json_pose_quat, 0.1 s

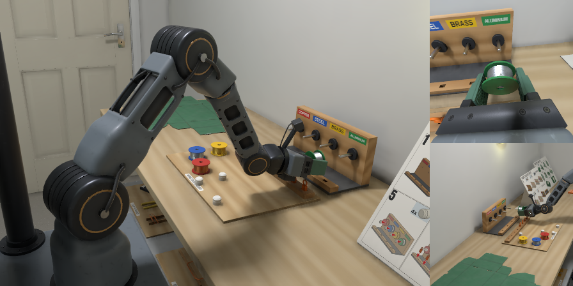R 647 110 882, 97 -7 -24, -4 -99 12, 53. Base. Camera -4 -639 1314, 40 84 -37, 90 -43 2
{"arm": {"position": [0.647, 0.110, 0.882], "rotation": [0.059, 0.789, 0.018, 0.612], "gripper": 0.053}, "base": [0.000, 0.000, 0.000]}

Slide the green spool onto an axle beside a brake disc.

{"arm": {"position": [0.663, 0.106, 0.880], "rotation": [0.059, 0.782, 0.034, 0.619], "gripper": 0.044}}
